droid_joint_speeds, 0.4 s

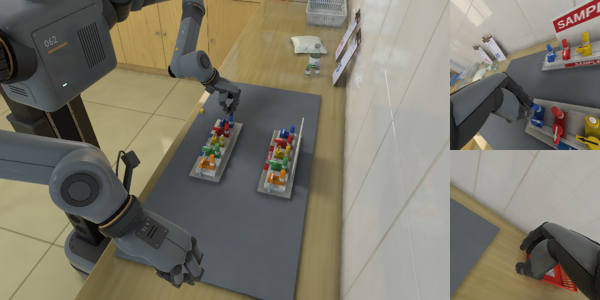R joints 98 94 -111 114 72 -38 49, 611 -352 250, 1 1 -100, 100 3 1, 28, tips 17 24 123, 25 68 125, 6 69 124, -13 40 67. L joints 54 83 -90 140 30 -88 133, 441 276 104, 0 0 -100, -64 -77 0, 0, tips 16 -40 123, 24 -54 125, 6 -53 124, -13 -41 62. Torso joints 699. Base. Camera 787 -545 755, -29 66 -69, 92 40 0

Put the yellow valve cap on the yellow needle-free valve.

[-0.01, -0.02, 0.00, -0.02, 0.00, 0.01, 0.00, 0.71, 0.000, 0.000, 0.000, 0.000, 0.000, 0.000, 0.000, 0.000, 0.000, 0.000, 0.000, 0.000, -0.23, 0.72, -0.10, 0.07, -0.69, 1.41, -1.13, 0.71, 0.001, 0.026, 0.004, 0.003, -0.021, -0.002, 0.000, -0.025, 0.002, 0.000, 0.001, 0.009, 0.001, 0.000, 0.000, 0.000]
